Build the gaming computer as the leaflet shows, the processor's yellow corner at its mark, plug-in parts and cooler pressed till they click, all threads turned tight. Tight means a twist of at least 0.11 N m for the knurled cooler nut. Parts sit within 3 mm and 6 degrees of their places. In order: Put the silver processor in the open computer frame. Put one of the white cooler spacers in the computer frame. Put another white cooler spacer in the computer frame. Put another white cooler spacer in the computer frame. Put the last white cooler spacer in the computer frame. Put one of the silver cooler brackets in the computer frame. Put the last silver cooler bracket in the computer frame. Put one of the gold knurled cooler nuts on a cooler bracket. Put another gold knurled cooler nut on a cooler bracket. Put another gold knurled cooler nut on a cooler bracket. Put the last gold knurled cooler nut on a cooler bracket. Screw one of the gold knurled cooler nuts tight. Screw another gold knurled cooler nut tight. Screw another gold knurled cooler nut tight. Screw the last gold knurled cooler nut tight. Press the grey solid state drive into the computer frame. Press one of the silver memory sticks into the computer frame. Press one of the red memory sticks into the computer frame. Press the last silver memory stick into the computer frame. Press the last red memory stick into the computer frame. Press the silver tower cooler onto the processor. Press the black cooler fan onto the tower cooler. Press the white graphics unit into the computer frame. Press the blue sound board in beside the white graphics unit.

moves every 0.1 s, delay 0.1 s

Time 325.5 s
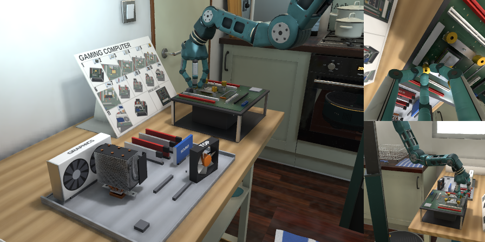C524 R509586524500600499586499449009t500488651i518511654m495503649e570531469

R504500506i474489486m514493491
Rt500507496i480491490m511495493
R504500506t500503499i493497497m504498498
Rt500499500i501500500m499500500
R504500506t500499500i501501500m499501500
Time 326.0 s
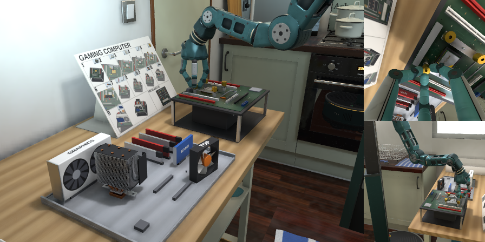C524 R509586524500600499585499447010t500488651i518511654m494503649e570532469

Rt500498500i502501500m499501500
Rt500499499i503502500m499500499
Rt500495499i505503499m495503499
Rt500489500i506503499m489507501
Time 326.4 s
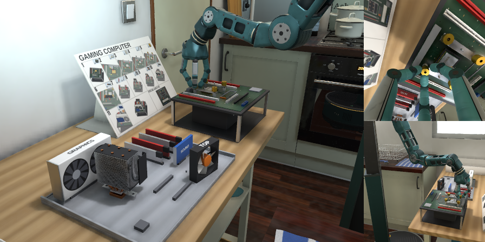C524 R509586525500600499584500446017t500485652i520512654m489506651e570532469

Rt500487500i502501499m487508501
R500499501501500500500t500493501m490506502
Rm496502501
R499500500t500501501m500500501
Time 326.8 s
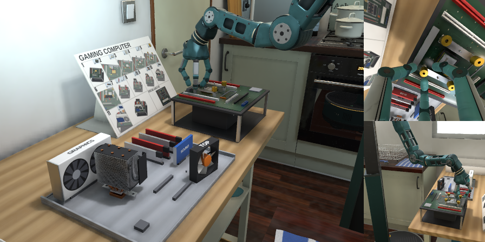C524 R510586526500600500584500446038t500472652i524514653m477513651e570532469

hold
hold
hold
Rt500503500i497498500m502499500
R500500500500499500500t500503499i495497498m503498499
